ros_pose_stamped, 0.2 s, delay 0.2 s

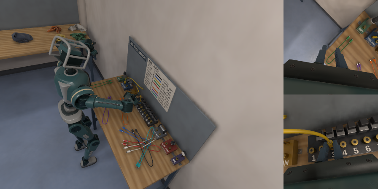R 577 -192 79, 70 0 -71, -1 -100 -2, 16. L 331 382 287, 25 15 -96, 49 -87 -1, 27. Base. Camera -131 -1118 1344, 44 56 -70, 85 -50 13
right_pose: {position: {x: 0.5767, y: -0.1921, z: 0.0791}, orientation: {x: -0.925, y: 0.009, z: -0.380, w: 0.004}}
right_gripper: {position: 0.0158}
left_pose: {position: {x: 0.3315, y: 0.3820, z: 0.2869}, orientation: {x: -0.958, y: -0.248, z: -0.140, w: 0.042}}
left_gripper: {position: 0.0268}
base: {forward: 0.0000, left: 0.0000, turn_left: 0.000}

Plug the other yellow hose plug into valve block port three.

right_pose: {position: {x: 0.5761, y: -0.1919, z: 0.0676}, orientation: {x: -0.925, y: 0.010, z: -0.379, w: 0.004}}
right_gripper: {position: 0.0002}
